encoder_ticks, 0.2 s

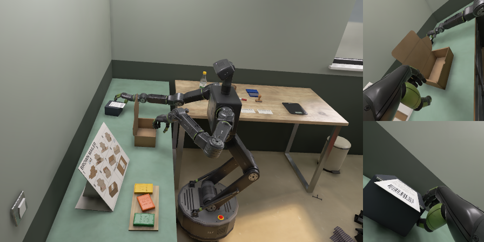R joints 56 22 -20 34 18 -7 11, 799 -397 51, 68 -10 -72, 71 -12 69, 36, tips 15 21 124, 23 72 125, 4 72 125, -13 73 121, -28 75 110. L joints 83 71 -69 125 88 -57 11, 435 185 188, 13 -12 -98, -70 69 -18, 36, tips 15 -21 124, 21 -72 125, 4 -73 125, -13 -73 121, -28 -75 109. Torso joints 402. Base. Camera 462 1693 1130, -8 -86 -50, -99 4 9
2689,2297,1816,2429,2252,1969,2177,36,15,21,124,23,72,125,4,72,125,-13,73,121,-28,75,110,2996,2855,1263,3470,3047,1404,2176,36,15,-21,124,21,-72,125,4,-73,125,-13,-73,121,-28,-75,109,402,0,0,2048

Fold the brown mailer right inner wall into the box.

2602,2354,1859,2640,2243,1853,2196,35,16,21,124,25,70,125,4,72,125,-13,72,121,-28,75,110,2997,2854,1263,3471,3046,1401,2178,37,15,-20,124,21,-72,126,4,-73,125,-13,-72,122,-28,-75,109,402,0,0,2048
